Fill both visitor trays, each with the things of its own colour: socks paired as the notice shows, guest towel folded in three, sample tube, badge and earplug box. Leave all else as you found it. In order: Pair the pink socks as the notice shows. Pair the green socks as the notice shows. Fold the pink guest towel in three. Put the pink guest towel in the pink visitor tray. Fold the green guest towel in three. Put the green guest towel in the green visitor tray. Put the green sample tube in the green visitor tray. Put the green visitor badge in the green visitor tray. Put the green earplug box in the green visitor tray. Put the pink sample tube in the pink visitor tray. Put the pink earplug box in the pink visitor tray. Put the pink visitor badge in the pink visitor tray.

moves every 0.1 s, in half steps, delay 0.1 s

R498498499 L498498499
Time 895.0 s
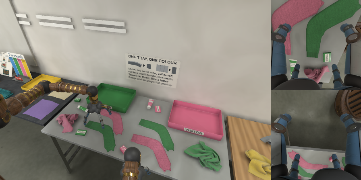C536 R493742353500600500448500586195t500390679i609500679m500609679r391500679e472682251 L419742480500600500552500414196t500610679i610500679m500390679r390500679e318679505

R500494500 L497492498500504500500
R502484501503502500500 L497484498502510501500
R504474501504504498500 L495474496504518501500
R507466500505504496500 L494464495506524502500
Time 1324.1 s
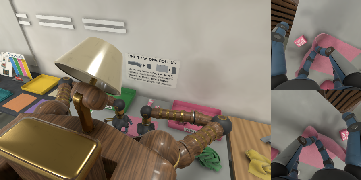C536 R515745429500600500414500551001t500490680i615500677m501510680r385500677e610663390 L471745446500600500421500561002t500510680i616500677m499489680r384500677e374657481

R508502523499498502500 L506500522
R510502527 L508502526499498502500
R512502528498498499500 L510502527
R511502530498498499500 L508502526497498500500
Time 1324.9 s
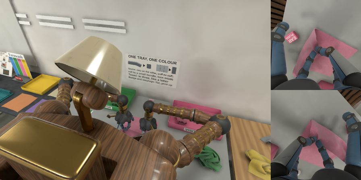C536 R519747442499600497413500549001t500490680i615500677m501510680r385500677e609664391 L475747458499600497420501559002t500510680i616500677m499489680r384500677e375658481

R512510528 L507510527497498500500e504510501
R509510529500498500500 L508510526e504510501
R507512527497498500500 L507514525e509508501
R507514525 L506516522499500502500
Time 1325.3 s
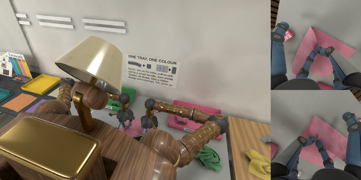C536 R522749448498600495412501548001t500490680i615500677m501510680r385500677e608665393 L477750464498600495419502558002t500510680i616500677m499489680r384500677e376659481

R507516525 L508516523497500500500
R508516526499500502500 L508516523
R508518523e489508512 L506516522500500500500
R506520522497500500500 L505518521499500502500
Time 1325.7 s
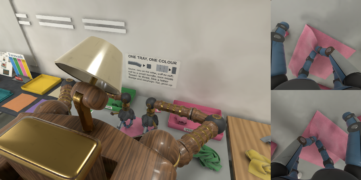C536 R524753454497600493412501548001t500490680i615500677m501510680r384500677e606667395 L478754469498600493419502559002t500510680i616500677m499489680r384500677e378661482

R506522519 L504522518497500500500
R505526516 L504526515
R504526515500500500500 L503526512500500500500
R505524511 L504522508
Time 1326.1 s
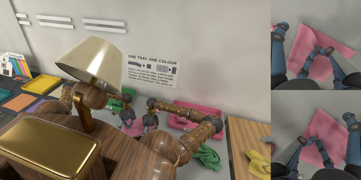C536 R525759459497600491412502548001t500490680i615500677m501510680r384500677e604669397 L480759474497600491419503559002t500510680i616500677m499489680r384500677e380665482

R504520508500500500500 L503518507500498500500
R501514506 L502514504
R500510503500500500500 L500508503500500500500
L499504502
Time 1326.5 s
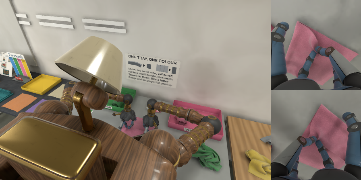C536 R526763461497599490412502548001t500490680i615500677m501510680r384500677e603672398 L480763475497600491419503558002t500510680i616500677m499489680r384500677e381668482

hold
hold
hold
R501500498t500514490i503500499m499480486r497500499 L498498499t500485490i503500499m501521486r497500498
R504500498499500502500t500500495i512500494m499496493r486500493 L496498499t500499495i513500494m501505493r486500492
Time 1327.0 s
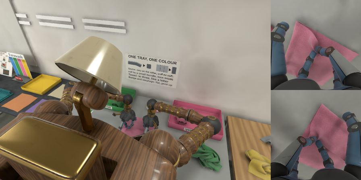C536 R526764461497599490412502548001t500490680i615500677m501510680r384500677e603673398 L480764475497600491419503558002t500510680i616500677m499489680r384500677e381668481

R507498497t500484499i523500487m499515498r479500488 L493498503499500502500t500515498i522500487m501486498r476500485
R507498497t500483499i522500487m499521500r474500483 L493498503t500519501i522500486m501480500r478500487
R508498496t500479502i516500489m500524503r482500487 L493498503t500522501i516500489m501477502r485500489e497496500
R510496497t500489501i512500491m500514503r489500491 L490496503t500512501i511500491m500486502r490500492e497494500
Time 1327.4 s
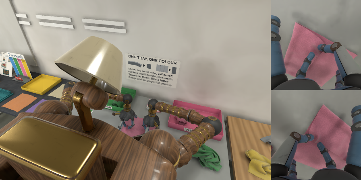C536 R528764461496599490412502548028t500475678i637500665m500524677r361500663e604673397 L479764476496599490419503558029t500525679i637500665m500476678r361500663e381668481

R510494497t500495501m500505501e504492498 L490494503t500504499i507500494m500495500
R507492497503500500500 L493492503r497500497
R507490497t500501500m500499500 L493492503i502500498m500501500r497500497
R506490499 L494490501503500500500t500499500r497500497
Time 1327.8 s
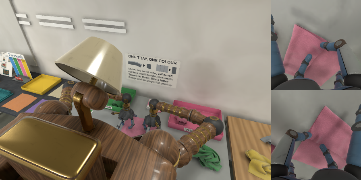C536 R529763461496600491412501548045t500467679i646500658m500533679r354500658e605672396 L477763477496599490419502558045t500532679i646500658m500468679r360500662e379666481

R504492498 L496490502r494500494
R504492498 L496492502
R503494500
R501496498501500498500 L498496499
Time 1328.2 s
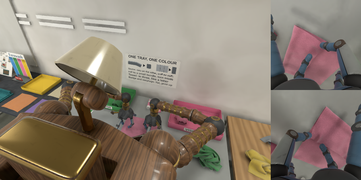C536 R531761461496600491412501548044t500468679i645500658m500532679r354500658e606671395 L476761478496600491419502558044t500532679i646500657m500468679r360500663e378665481

hold
hold
hold
R501492506502498501500 L502492504501498498500
R503486512503496500500 L503486512504496498500
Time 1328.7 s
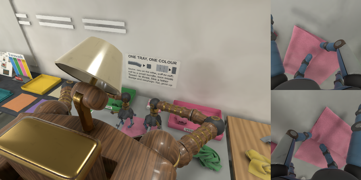C536 R531761461497600491412502548044t500468679i645500658m500532679r354500658e606670395 L476761478496600491419502558044t500532679i646500657m500468679r360500663e378665481

R508480520506496499500 L505480521507492497500
R508476526507494497500 L508476526507490497500r494500495
R511472530507494497500 L509472531506490499500
R510472534506494499500e492480514 L510474534506488499500r497500497e508484503
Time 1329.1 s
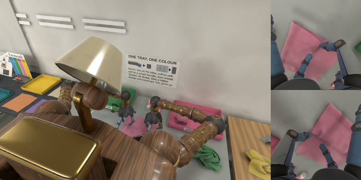C536 R532757465498600495411500545044t500468679i645500658m500532679r354500658e606668396 L478757483498600495416501554044t500532679i646500657m500468679r359500662e377663481

R513476537506492499500 L513478537505488496500r497500497e512486504
R512482538506492499500 L514482539504488498500
R512490541504494498500 L511488543506488499500
R514494542504494498500 L511496543506490499500
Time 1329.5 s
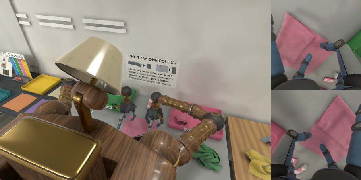C536 R535752474499600498408500540044t500468679i645500658m500532679r354500658e604664398 L481752492500600498411501546044t500532679i646500657m500468679r355500658e379660482

R514498542504494498500 L512500541503490500500
R514500542503494500500 L512500541501490498500
R513502537500494500500e482500522 L512500538501492498500e520504502
R511502530501496498500e484498518 L509500531500492500500e522500504
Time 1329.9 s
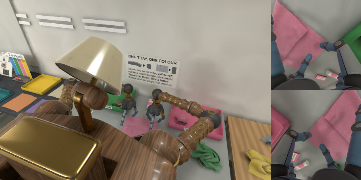C536 R538752484500600500406500535044t500468679i645500658m500532679r354500658e601665402 L484752502500600500408500538044t500532679i646500657m500468679r354500657e382661483

R506500522503496500500e489500512 L506500522502494501500
R504498515 L504500515503496500500
L503498507
hold
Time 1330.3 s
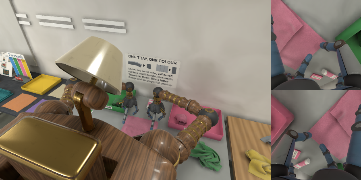C536 R540752490499600500405499532044t500468679i645500658m500532679r354500657e599664405 L485753507500600500406500534044t500532679i646500657m500468679r354500657e385661483

hold
hold
R502504501500496500500 L499504502
R501510506500492500500 L501510506499498502500
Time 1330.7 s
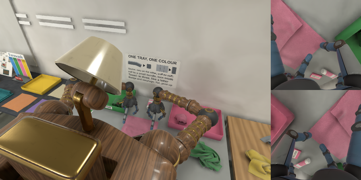C536 R540752490500600500405500532044t500468679i645500658m500532679r354500657e599664405 L486752508501600500406500534044t500532679i646500657m500468679r354500657e385661483

R500516510500490500500 L504516508496498502500
R501520513500486500500 L505520511497498500500
R501522516501484498500 L505522514497498500500
R499524514501486498500 L505522514497498500500
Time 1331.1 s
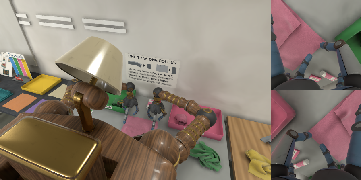C536 R541756492499600500403499524044t500468679i645500658m500532679r354500657e597666406 L486756510500600498405500533044t500532679i646500657m500468679r354500657e388663483

R501526513501488498500 L505524511499496502500
R502526511500490500500 L504528508
R500528507500492500500 L504528505500498500500e522518501
R499530502501494498500 L500528503e519512501
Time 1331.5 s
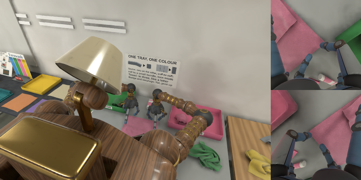C536 R541762496500600499401500514044t500468679i645500658m500532679r354500657e594670408 L487762513499600496405500531044t500532679i646500657m500468679r354500657e391668483

R500526500 L499526502500500500500e511518498
R501520498 L498520499e513518499
R498514499502500501500 L500514497
R498510499 L501510498
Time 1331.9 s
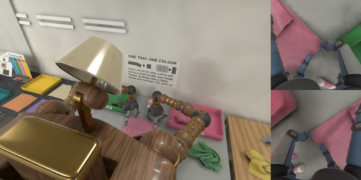C536 R541768497501600500401501512044t500468679i645500658m500532679r354500657e593673409 L487768514498600496405500530044t500532679i646500657m500468679r354500657e393670483

hold
R501500498 L498500499
hold
R500498497
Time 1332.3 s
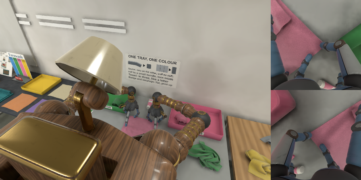C536 R541770497500600500401500512044t500468679i645500658m500532679r354500657e593674409 L488770514499600496405500530044t500532679i646500657m500468679r354500657e393671483

L500498497
hold
R500500497 L500500497
R500504497 L500502497
R500506497 L500504497
R500508497
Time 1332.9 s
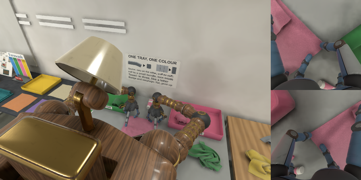C536 R541771497500600500401500512044t500468679i645500658m500532679r354500657e593674409 L488770514499600496405500530044t500532679i646500657m500468679r354500657e393671483

R501508498 L498500499
R501506498 L500502500
hold
L500502497
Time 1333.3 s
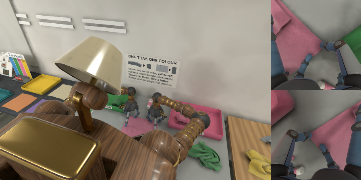C536 R541771497500600500401500512043t500469679i645500658m500531678r354500657e593675409 L487771514499600496405500530044t500532679i646500657m500468679r354500657e393672483

R500504497t500499500 L500502497
Rm500501501
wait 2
Rt500504501m500496501 L501502498t500495500m500505500
R497504498 L502502497
R494504498t500504500m500496500 L505502496
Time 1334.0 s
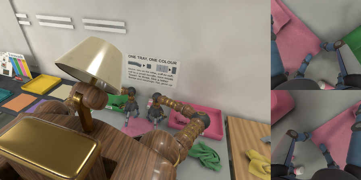C536 R541771497500600500401500512040t500470679i645500658m500530679r354500657e593675409 L488771514499600496405500530040t500529679i646500657m501470679r354500657e394672483

R494506498t500505500m500494500 L505504496t500495500m500505500
R496504499t500505500m500495500 L505502496m500505500
R496504499 L505502496t500496500
R494504498t500505500m500495500 L505504496t500496500m499505500
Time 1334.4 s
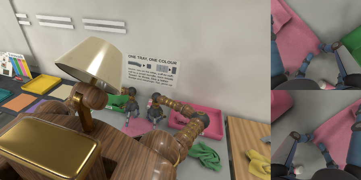C536 R540771497500600500401500512028t500476679i645500658m500524679r354500657e592675409 L489771513499600496405500530029t500523679i646500657m501475679r354500657e395672483

R494504498t500505500m500495500 L504502495t500496500m499505500
R494504498t500505500m500495500 L504502495t500496500
R494504498t500505500m500495500 L505502496t500496500m500505500
R494504498t500504500m500495500 L505504496t500496500m500505500
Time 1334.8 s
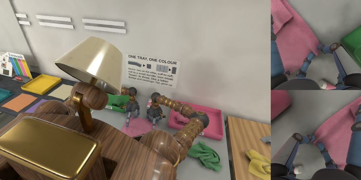C536 R538771497500600500401500512017t500482679i645500658m500519679r354500657e591675410 L490771513499600496405500530019t500519678i646500657m500480679r354500657e395672483

Rt500504500m500495500 L505502496t500496500m500504500
R496502499t500504500m500495500 L505502496t500496500m500505500
R494504498t500504500m500495500 L505504496t500495500m500505500
R494504498t500504500m500495500 Lt500499499m499503500
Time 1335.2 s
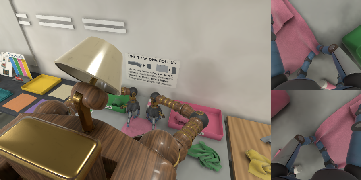C536 R537771497500600500401500512006t500488679i645500658m500514679r354500657e591675410 L491771512499600496405500530013t500517680i646500657m501484679r354500657e397673483

Rt500504500m500495500 L502504497t500492496i498500502m499509495r502500502
Rt500501500m500495500 L502504497t500485492i495500504m499518489r507500506
Rt500504498m500495497 Lt500480489i492500506m499524485
R501504498t500511494i498500502m500486492r505500504 L500502497i492500506r508500506
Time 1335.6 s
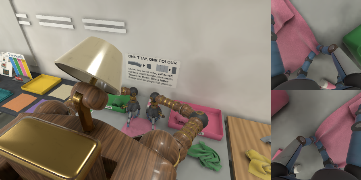C536 R537771497500600500401500512003t500488680i645500658m500511680r354500657e591675411 L492771512498600496405500530006t500514679i643500660m501488677r357500660e397673483

Rt500517490i494500505m500478486r508500506 Lt500486492i492500506m499518489r508500506
R500502497t500518489i490500508m500476484r508500506 Li492500505r508500506
R500502497t500517490i491500507r508500506 Li492500505r508500505
Ri492500506r508500506 Li492500505r508500505
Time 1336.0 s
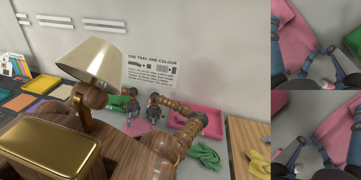C536 R537771497500600500401500512001t500490679i638500664m500511679r362500663e591675411 L492771512499600496405500530002t500511678i633500667m501490676r367500667e397673483

Ri492500506r508500505 Li494500504r508500505
Ri492500505r508500505 Li494500504r508500505
R500498497i492500505r508500505 L500496497i494500504r509500505
R499494494i495500503r507500504 L498492496i494500503
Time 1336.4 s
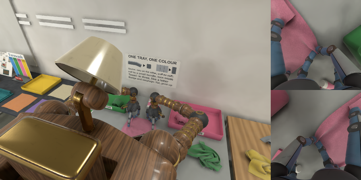C536 R537771497500600500401500512001t500490679i629500671m500511679r371500669e591675411 L492771512499600496405500530002t500511678i626500671m501490676r376500673e397673483

R499486492501502498500i494500503r507500504 L497484493503500500500i494500504r505500502
R497476490r507500504 L497476490i494500503r504500502
R497470488503502500500r506500503 L495472489503500500500i495500503
R495470486503502500500i496500502r506500503 L497470488504500498500i496500502r502500501
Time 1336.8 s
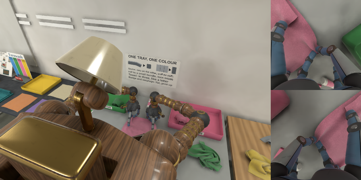C536 R536767496501600501401501513001t500490679i622500674m500511679r379500674e592674410 L491768511499600497405500530002t500511678i619500675m501490676r383500676e395671483

R495470486503502500500i496500502 L497470488
R495470484503502500500i496500502r503500502 L496470485503500500500r501500500
R494472481501502498500i497500501e507482497 L496472482503500500500e490482500
R492472480501502498500i498500501 L494472481503500500500e492480501
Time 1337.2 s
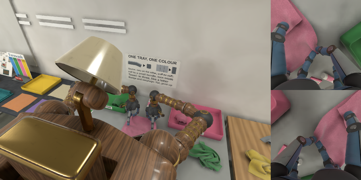C536 R535761493501600504401501514001t500490679i618500676m500511679r384500677e595671408 L490761508500600500405500530002t500511678i616500677m501490676r385500677e392668483

R494474478503502500500i498500501 L492474480504500498500
R495476476503502500500 L492478477504500498500
R494476478 L492476477503500500500
R492476477501502498500 L493476475503500500500
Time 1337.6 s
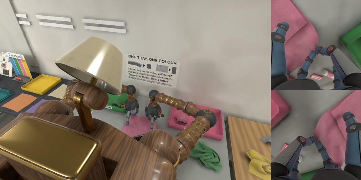C536 R534755488502600506401501516001t500490679i616500677m500511679r384500677e598667405 L489756504501600503405500530002t500511678i616500677m501490676r385500677e388664483

R493476475503502500500 L493478475504500498500
R492478474503502500500 L493480475504500498500
R493480473503502500500 L492480474504500498500
R493482473504502498500e507486493 L493482473506500499500
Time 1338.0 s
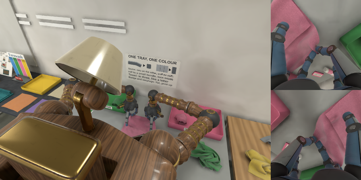C536 R532750483503600508402502518001t500490679i616500677m500511679r384500677e601665403 L487751499503600507405501530002t500511678i616500677m501490676r385500677e384661483

R491482471 L491484471
R489486470503500500500 L489486470503500500500e491490499
R491490469503502500500 L489490470504500498500e491488499
R492490467504502498500 L492492470504500498500e491494499
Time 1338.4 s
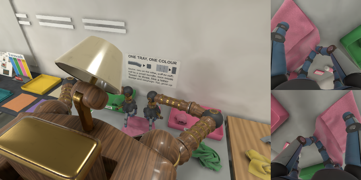C536 R530747477504599511402502519001t500490679i616500677m500511679r384500677e603662400 L485748493504599510405501530002t500511678i616500677m501490676r385500677e381658482

R490492466504500498500 L492492467504500498500
R489494467504500498500 L491492469506500499500
R489496467504500498500 L489494470506500499500
R491498469503502500500 L491498469
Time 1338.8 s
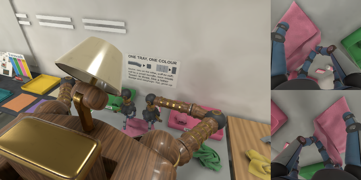C536 R528746470506599514402503519001t500490679i616500677m500511679r384500677e605661397 L484747487505599514405501530002t500511678i616500677m501490676r385500677e378657482

R491500469504502501500 L489500467503502500500
R489502467506500499500e506500492 L489502467504502498500
R487504466504500498500 L491504469504500498500
R489506467504500498500 L491506469504500498500
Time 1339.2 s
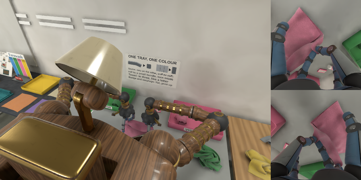C536 R526746464507598518402503520001t500490679i616500677m500511679r384500677e607661395 L481747480507598517405501531002t500511678i616500677m501490676r385500677e375657481

R491510469 L491508469506500499500
R491510469501500498500 L491510469e502500501
R491512469503500500500 L491510471503500500500e500504500
R491514471504500498500 L491512471503500500500e498514499
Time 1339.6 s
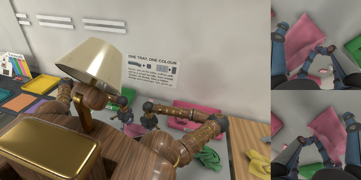C536 R524748457508598520402504520001t500490679i616500677m500511679r384500677e608663393 L479749474508598520405501531001t500511678i616500677m501490676r385500677e375658481

R491516471 L491514471503500500500e500512500
R491518471503500500500 L491518471503500500500
R493516475503500500500 L493516475503500500500
R494512478 L495512479
